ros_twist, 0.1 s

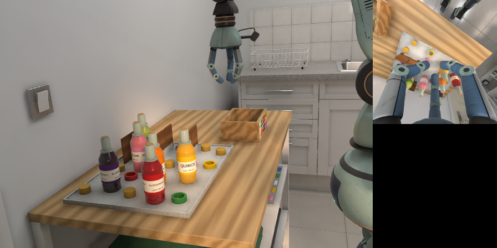R 391 -39 297, 0 0 -100, 0 100 0, 25, tips 0 -21 147, 17 10 146, -17 10 146. Base. Camera 127 1021 478, 34 -90 -28, -94 -34 -8

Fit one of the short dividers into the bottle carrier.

twist: {linear: {x: 0.057, y: -0.035, z: -0.015}, angular: {x: 0.00, y: 0.00, z: -0.31}}
gripper: {position: 0.025}
thumb: {thumb_x: 0.000, thumb_y: 0.000, thumb_z: 0.000}
index: {index_x: 0.000, index_y: 0.000, index_z: 0.000}
middle: {middle_x: 0.000, middle_y: 0.000, middle_z: 0.000}
cmd_vel: {linear: {x: 0.000, y: 0.000}, angular: {z: 0.00}}
